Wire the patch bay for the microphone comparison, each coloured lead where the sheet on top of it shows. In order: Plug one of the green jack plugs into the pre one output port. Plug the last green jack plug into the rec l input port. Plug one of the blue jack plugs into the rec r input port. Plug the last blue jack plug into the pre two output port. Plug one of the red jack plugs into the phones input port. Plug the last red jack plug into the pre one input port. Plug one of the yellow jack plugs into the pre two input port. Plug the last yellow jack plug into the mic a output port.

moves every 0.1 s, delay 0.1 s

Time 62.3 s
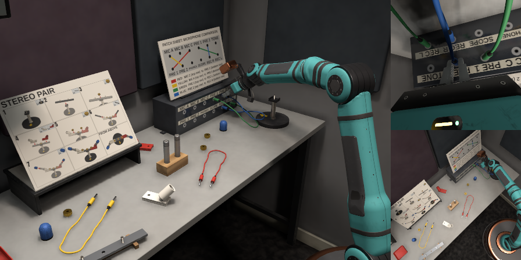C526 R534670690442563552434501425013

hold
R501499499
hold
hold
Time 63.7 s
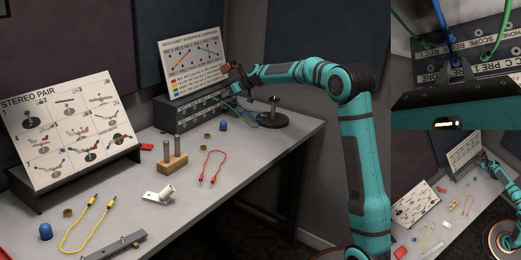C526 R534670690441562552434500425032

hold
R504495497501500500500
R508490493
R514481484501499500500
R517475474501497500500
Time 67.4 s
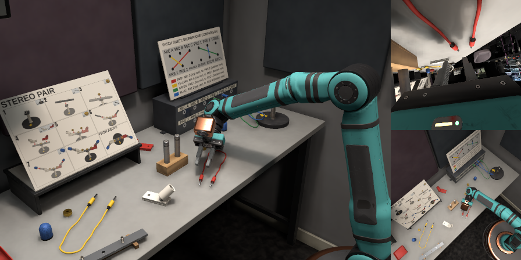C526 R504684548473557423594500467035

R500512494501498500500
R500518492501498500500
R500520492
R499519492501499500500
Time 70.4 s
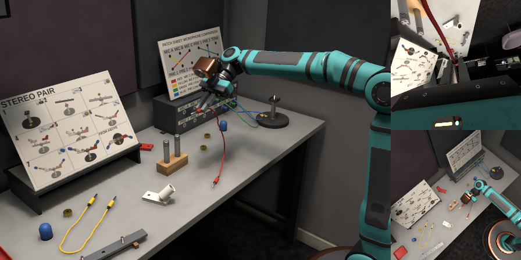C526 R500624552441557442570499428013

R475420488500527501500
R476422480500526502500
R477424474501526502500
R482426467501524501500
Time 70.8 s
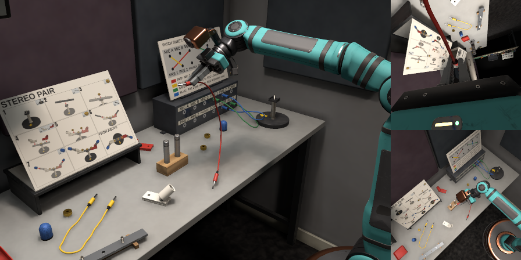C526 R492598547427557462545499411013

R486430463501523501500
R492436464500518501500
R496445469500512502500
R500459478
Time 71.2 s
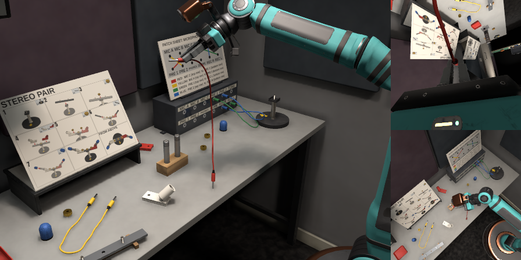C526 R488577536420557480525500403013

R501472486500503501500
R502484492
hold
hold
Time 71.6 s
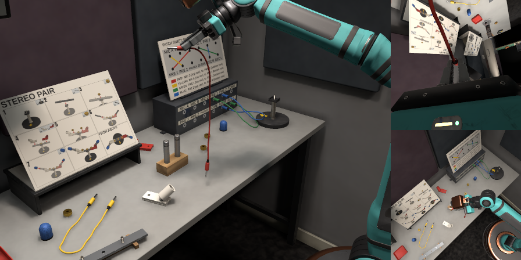C526 R488570533419556482522500402013

hold
R501498499
hold
hold
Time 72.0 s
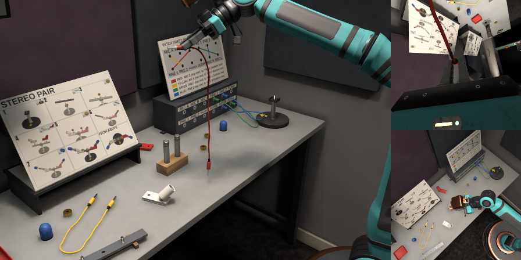C526 R488570532419556482522500402013

hold
hold
hold
hold
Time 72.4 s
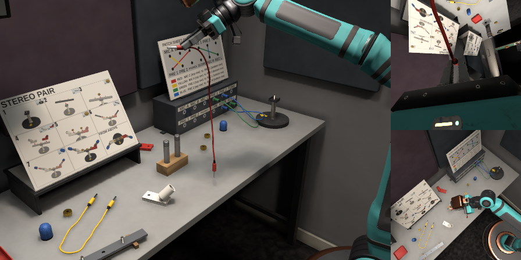C526 R488570532419556482522500402013

hold
hold
R502498503
R503498508500501500500
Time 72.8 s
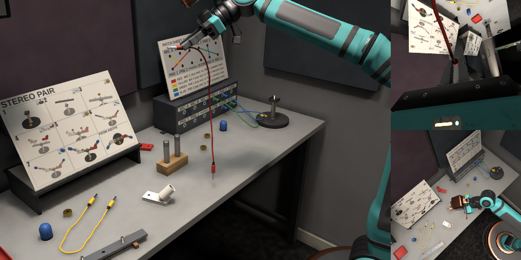C526 R488570533419556482522500402013

R504498517500503500500
R505499526500504501500
R507499535500505501500
R508499542500506501500
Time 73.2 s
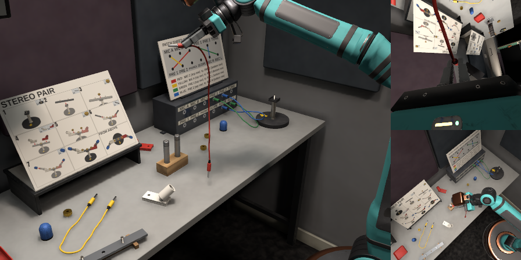C526 R489570540418555484519500402013

R509499546501507501500
R509499550501508501500
R510499556501509501500
R511498561500510501500
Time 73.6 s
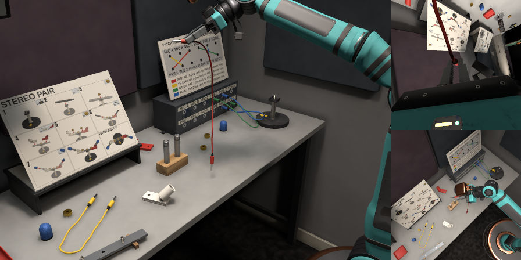C526 R491570557417555491510500401013

R512498563500510501500
R512498562500510501500
R511496556501509501500
R510492550501508500500
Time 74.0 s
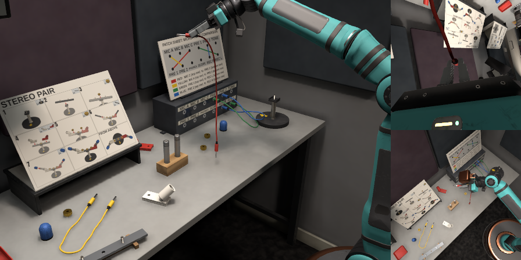C526 R494570578416554500500500400013

R509492545501507500500
R508494541500507500500
R508508536500506501500
R507524529500505501500
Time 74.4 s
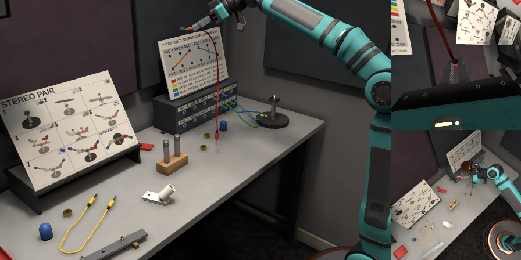C526 R497569592416554507492500400013

R508541520
R510551513
R518556511
R528556513500501499500
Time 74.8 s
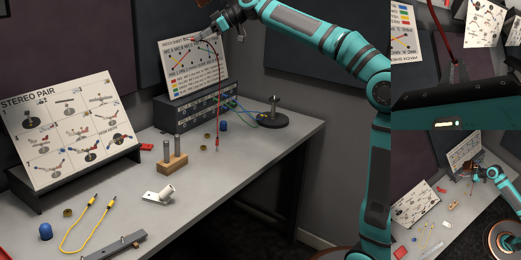C526 R499584598416553509489500401013

R537554516
R543552518
R546550519
R547550520500500498500
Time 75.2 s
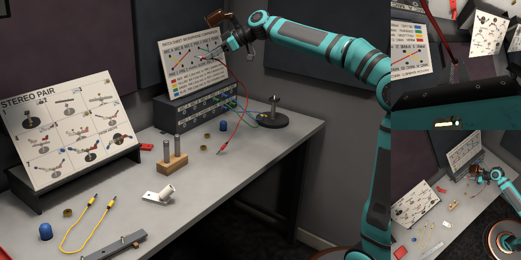C526 R512602605416553509489500401013

R547550520
R546550520
R546550520
R546550520
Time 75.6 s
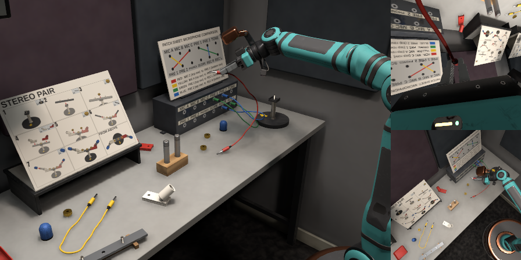C526 R527619612416554509489500401013

R547549520500500499500
R546550520500500498500
R546550520500501498500
R544550521500503498500
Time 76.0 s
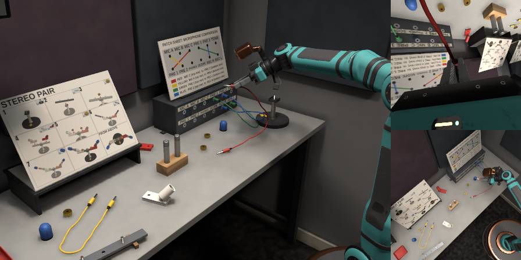C526 R542636619417555509489500401013

R538547524500507498500
R528541527500513498500
R508528528499518498500
R489516527500522498500
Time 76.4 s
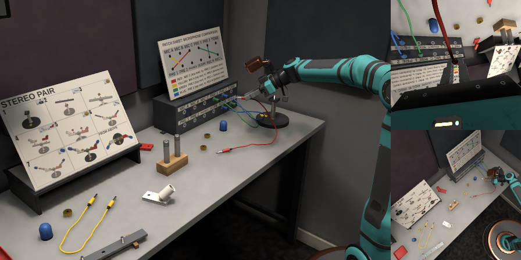C526 R551651628419556519477500403013

R471511529500524498500
R460512534500524499500
R454516539500523499500
R451519541500522499500
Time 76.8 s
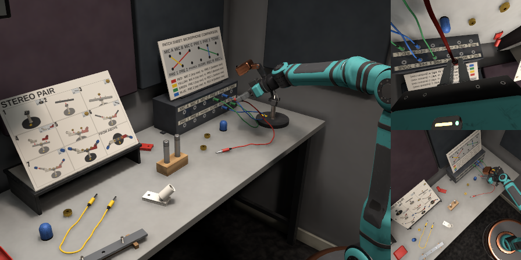C526 R540656639428559538453499412013

R452521540501520500500
R455522537501517500500
R461523531501512500500
R468522525
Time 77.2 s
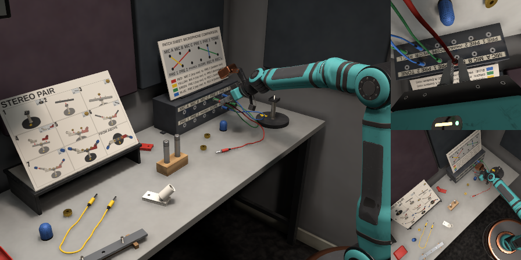C526 R525664652438559551436500423013

R477518518
R485513512
R493507506
R497502503500501501500
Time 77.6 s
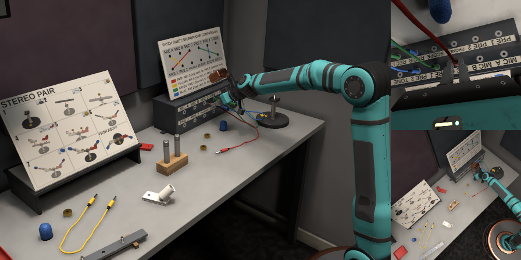C526 R519670657439559553434500425013

hold
hold
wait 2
R500498500500499500500
R499498501
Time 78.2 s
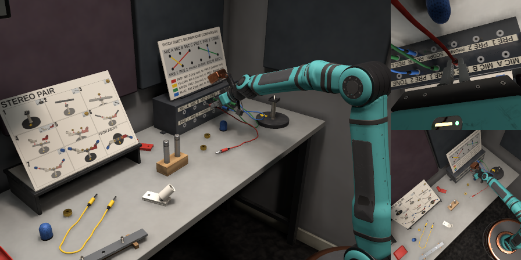C526 R518670657439559553434500425013

R497499503500498500500
R496499504
R496498504
R496498504
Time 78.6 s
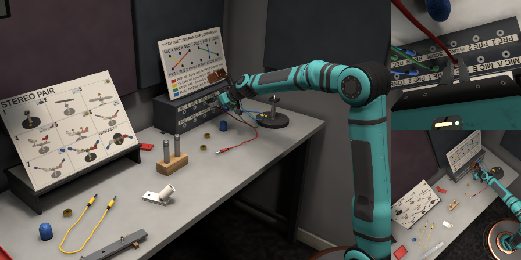C526 R517670658439559552435500424013

R496498504
R495499504
R495498505
R495498504
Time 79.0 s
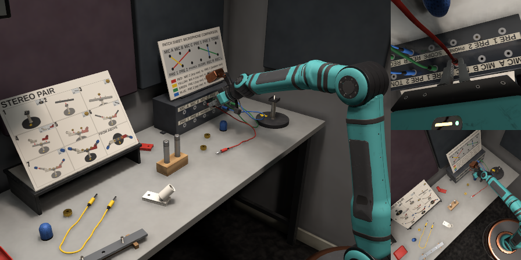C526 R515670660439559552435500424013

R494498505
R494499505
R494498505
R494498505
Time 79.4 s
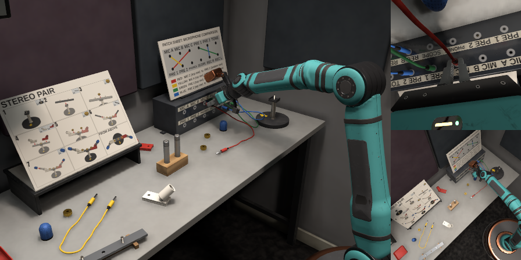C526 R514670661439559552435500424013

R493499506
R492499507
R492499507
R493499506
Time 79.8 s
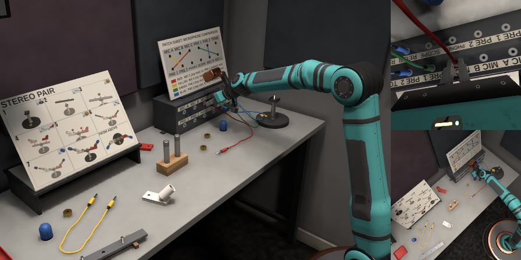C526 R512670663439559552435500424013

R494499505
hold
R496499503
R498499502
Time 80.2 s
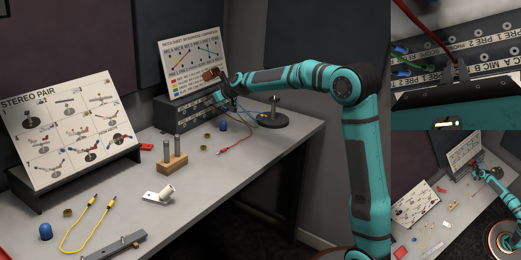C526 R512670663439560552435500424013

R500499500
R501499499
hold
hold
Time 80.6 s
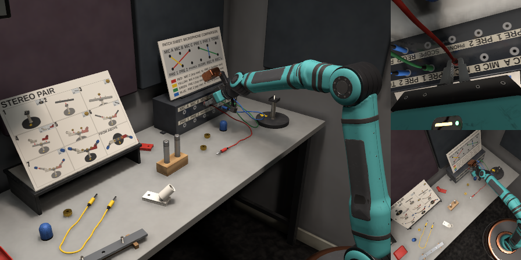C526 R512670663439559552435500424013

R501498499
R502498498
R502498497
hold
R503498497
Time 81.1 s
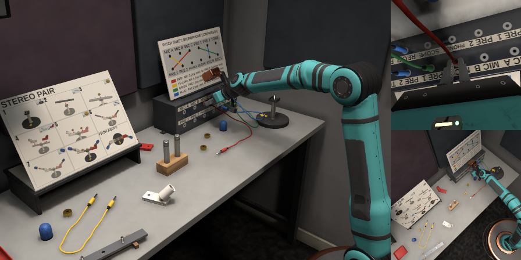C526 R512670663438559552435500424013

hold
hold
hold
R501498499
R499498500
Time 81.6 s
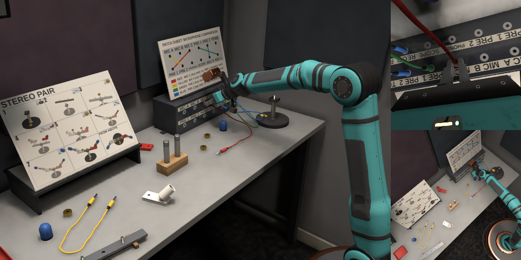C526 R512670663438559553435500424013

R497498502
R496498504
hold
hold
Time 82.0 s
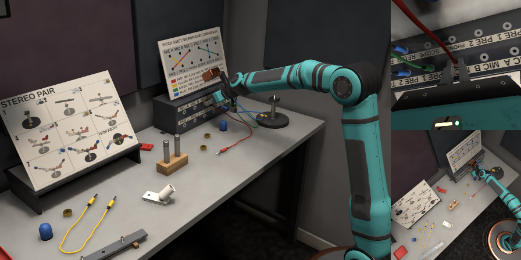C526 R512670663439560552435500424013

R497499502
R499499500
R501499499
R501498498
hold
